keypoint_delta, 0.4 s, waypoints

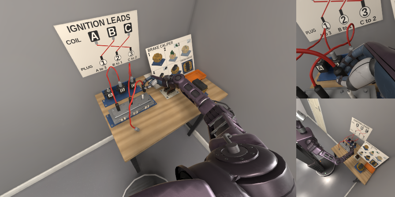R -22 496 489, -83 47 -31, -36 -3 93, 11, tips 12 26 104, 20 50 105, 5 50 105, -9 36 47, -18 35 43. Base. Head -23 51. Camera 676, 0 78 62, 100 0 0

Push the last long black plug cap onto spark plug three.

R490513497493496509502497488t502513496i499493497m499492497r500499500l500500500 B500500500 E500499
